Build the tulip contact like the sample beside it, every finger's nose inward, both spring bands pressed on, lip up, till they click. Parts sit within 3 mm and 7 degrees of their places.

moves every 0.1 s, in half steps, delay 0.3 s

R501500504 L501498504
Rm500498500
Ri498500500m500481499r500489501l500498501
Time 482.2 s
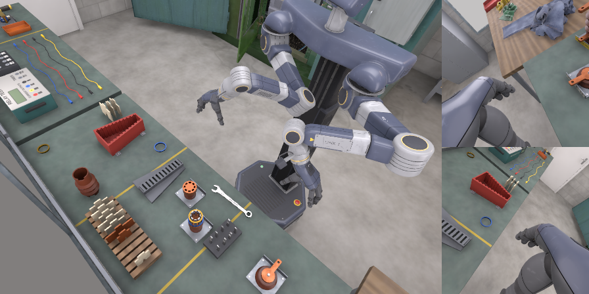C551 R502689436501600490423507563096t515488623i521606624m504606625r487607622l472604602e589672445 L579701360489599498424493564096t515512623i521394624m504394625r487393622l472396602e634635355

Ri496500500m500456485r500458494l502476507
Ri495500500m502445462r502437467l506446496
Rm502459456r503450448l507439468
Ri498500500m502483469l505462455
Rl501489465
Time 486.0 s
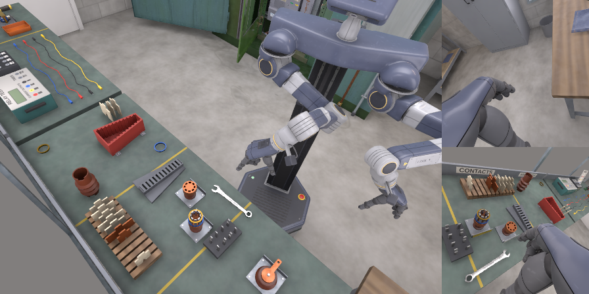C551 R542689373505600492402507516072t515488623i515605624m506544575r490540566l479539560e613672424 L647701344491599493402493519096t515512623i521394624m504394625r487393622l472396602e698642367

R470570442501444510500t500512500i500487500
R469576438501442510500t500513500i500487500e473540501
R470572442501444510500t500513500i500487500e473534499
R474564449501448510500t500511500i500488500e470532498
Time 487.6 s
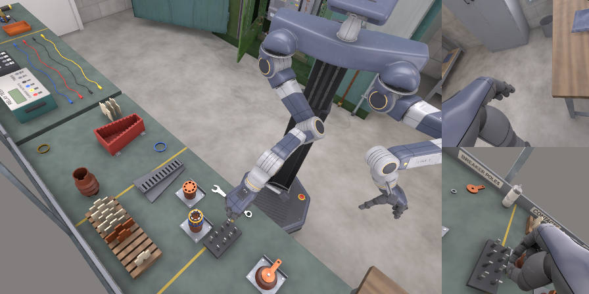C551 R528721346495600496423493436000t516538622i517553623m506544573r490540565l479539559e600689423 L647701344491599493402493519096t515512623i521394624m504394625r487393622l472396602e698642367

R499498504500498500500
hold
hold
hold
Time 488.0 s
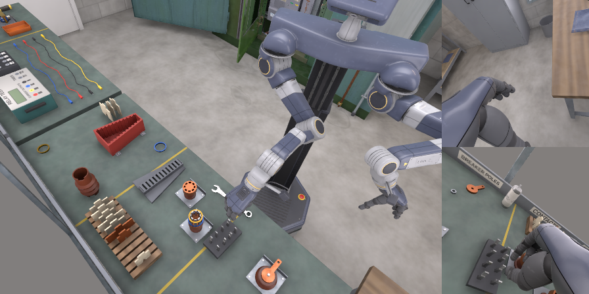C551 R528721346495600496423493436004t515533624i516560625m506544574r490540566l479539560e600689424 L646701344491599493402493519096t515512623i521394624m504394625r487393622l472396602e698642367

R501514502
R502532499
R506554498
R508568498500498500500e494522516
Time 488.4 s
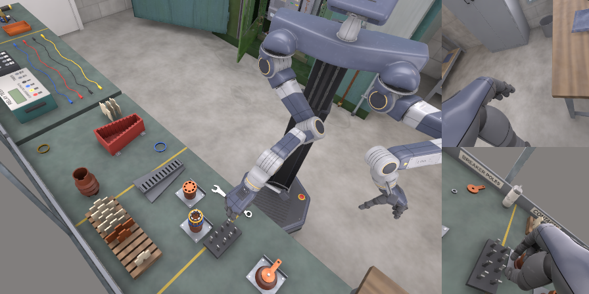C551 R528722347495600496424493436004t515533625i516560625m506544574r490540566l479539560e600690424 L647701344491599493402493519096t515512623i521394624m504394625r487393622l472396602e698642367

R506564498e493518514
R502552499e490516511
R501546502e490516509
R501542502e492514508
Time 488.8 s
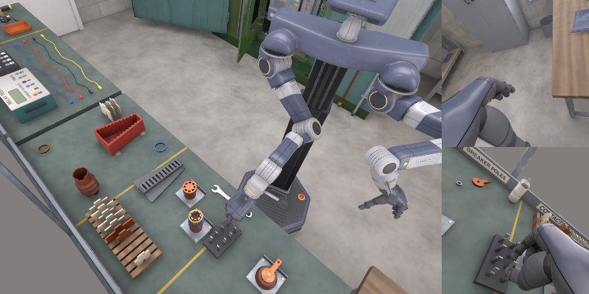C551 R529733346495600496424494435004t515533625i516560625m506544574r490540566l479539560e599694427 L646701344491599493402493519096t515512623i521394624m504394625r487393622l472396602e698642367

R499534502e493510506
R499522502
R499510502
hold
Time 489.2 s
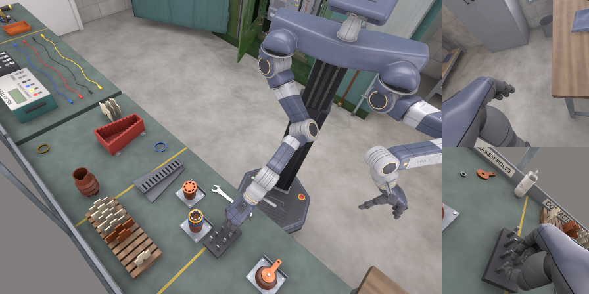C551 R530744345495600496424493435004t515533625i516560625m506544574r490540566l479539560e597697429 L646701344491599493402493519096t515512623i521394624m504394625r487393622l472396602e698642367

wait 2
Rt500506500i500496501
hold
Rt500506500i501494500
Rt500506500i501493499
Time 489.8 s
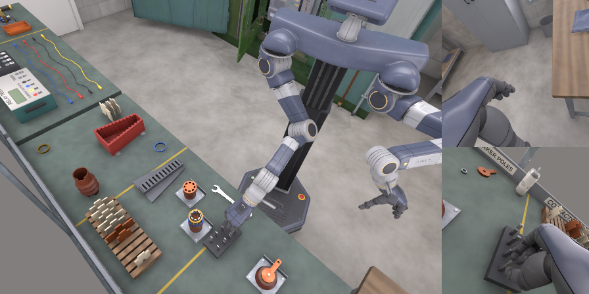C551 R530746345495600496424493435004t515533625i516560625m506544574r490540566l479539560e597698430 L647701344491599493402493519096t515512623i521394624m504394625r487393622l472396602e698642367

R499492502t500503499i501495499
R499476502t500507497i501492497m500500499r500500499l500500499
R501454502t501511495i502488495m500500497r500500497l500500497
R501436502t501513495i502488495l501500497
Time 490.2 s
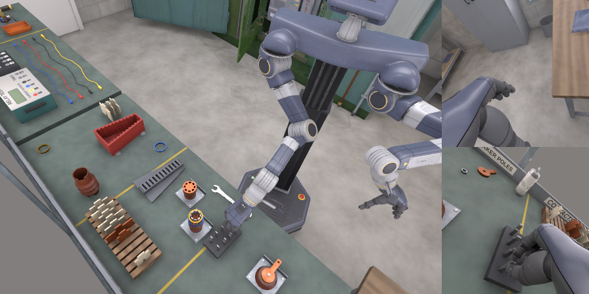C551 R530746345495600496424493435000t515538625i516556626m506544574r490540566l479539560e597698430 L646701344491599493402493519096t515512623i521394624m504394625r487393622l472396602e698642367

R497432505500496500500m500500497r500500497
R490440511500492500500t502512496m500500497r500500497l501501498e507480486
R480454520500484500500m500500497l500500498e501486487
R470470529500476500500m500500497r500500497l500500498
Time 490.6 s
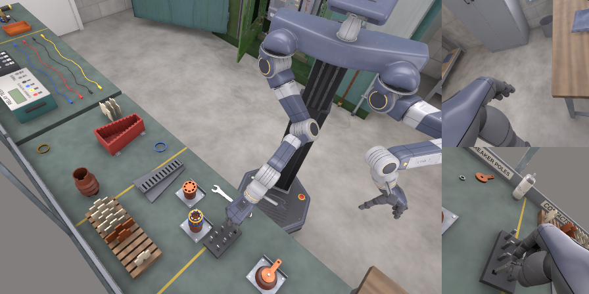C551 R530735345495600496425493435000t515538624i516555626m506544572r490540563l479539557e598695427 L646701344491599493402493519096t515512623i521394624m504394625r487393622l472396602e698642367

R457480541499464498500m500500497r500500497l500500498
R444488554499452498500
R432490564500442500500m500500497r500501497l500501498
R426490570500434500500
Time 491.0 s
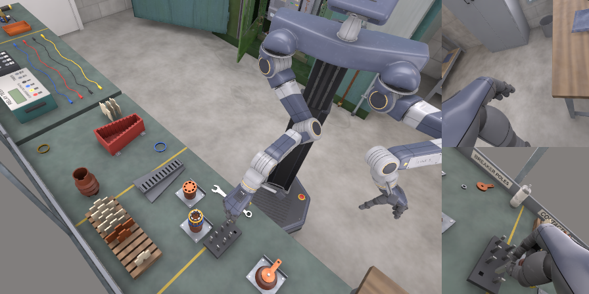C551 R526727348495600495433493427000t515538624i516555626m506544568r491540561l479539555e598693426 L647701344491599493402493519096t515512623i521394624m504394625r487393622l472396602e698642367

R422490573500428500500m500500497l500501498e392504461
R421490575498426501500m500501498r499501499e377492459
R420488573498428501500e367486467
R420490573500428500500e358480480
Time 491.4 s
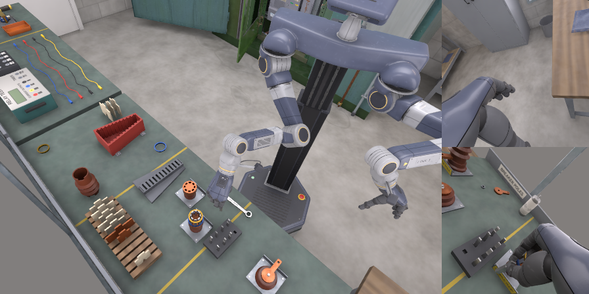C551 R510724363498600494474494404000t515538624i516555626m506544565r491541557l479540552e578698420 L646701344491599493402493519096t515512623i521394624m504394625r487393622l472396602e698642367

R429490569499436498500r500501499l500501500e370476494
R445492556499450498500e397478503
R453494548500460500500e424464496
R460496542502466499500e442426468
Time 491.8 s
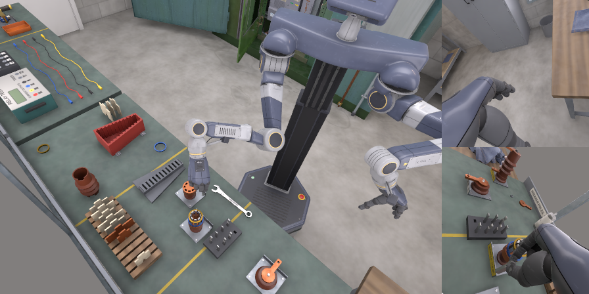C551 R496722376501600493522493403000t515538624i516555626m506545563r490542557l478541551e557696415 L646701344491599493402493519096t515512623i521394624m504394625r487393622l472396602e698642367

R466500534500468500500e450408462
R474510526500470500500e455428479
R480522520501480502500e468468498
R489526513501488502500e483496507
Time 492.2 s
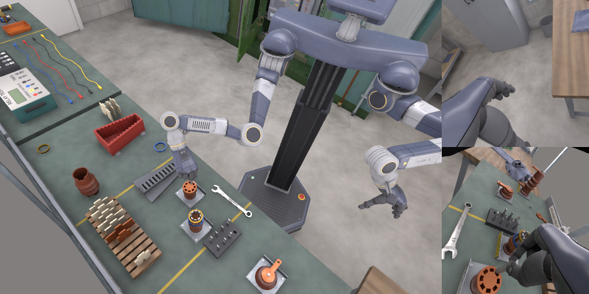C551 R483721388505600494554492416000t515538624i516555626m506545563r490542556l478542551e536681411 L646701345491599492402493519096t515512623i521394624m504394625r487393622l472396602e698642367

R496524507
R499518504
hold
hold
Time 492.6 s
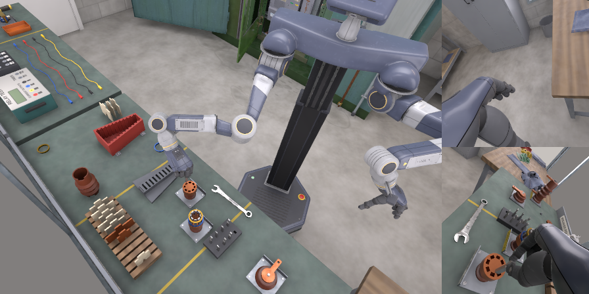C551 R480725391505600494565493424000t515538624i516555626m506545563r490542556l478542551e531677411 L646701344491599493402493519096t515512623i521394624m504394625r487393622l472396602e698642367

hold
hold
hold
R502498501
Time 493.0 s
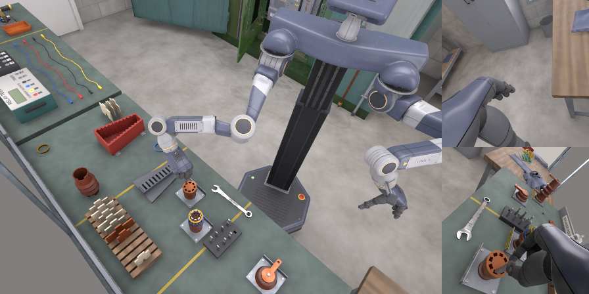C551 R479728391505600495565493425000t515538624i516555626m506545563r490542556l478542551e531678412 L646701344491599493402493519096t515512623i521394624m504394625r487393622l472396602e698642367

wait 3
R501502502
R501504502
R501506502
R501506502
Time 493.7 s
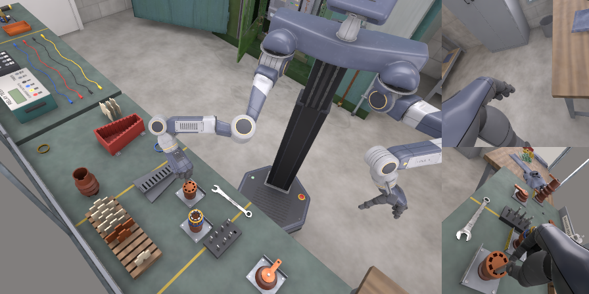C551 R480728391505600495565493425000t515538624i516555626m506545563r490542556l478542551e531678412 L646701344491599493402493519096t515512623i521394624m504394625r487393622l472396602e698642367

R501506502
R501506502
R502506501
R502508501
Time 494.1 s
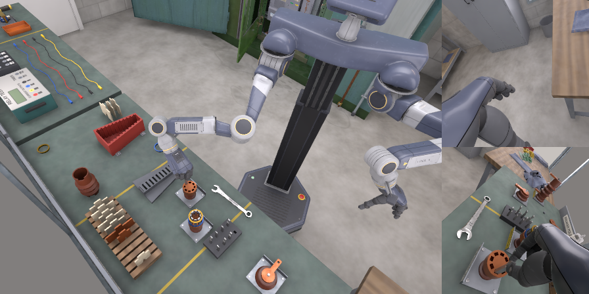C551 R480730391505600495565493425000t515538624i516555626m506545563r490542556l478542551e531679412 L646701344491599493402493519096t515512623i521394624m504394625r487393622l472396602e698642367

R501510502
R501510502
R501508502
R501508504
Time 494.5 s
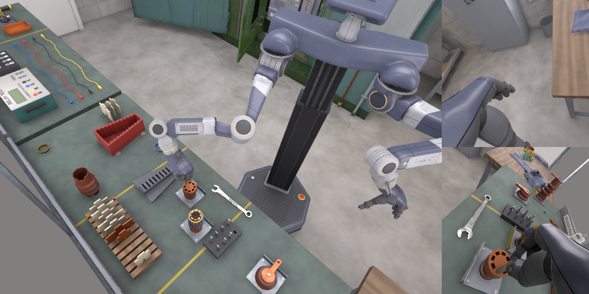C551 R480731391505600495565493425000t515538624i516555626m506545563r490542556l478542551e531680412 L646701344491599493402493519096t515512623i521394624m504394625r487393622l472396602e698642367

R501508504
hold
hold
Rt502510497i501491497
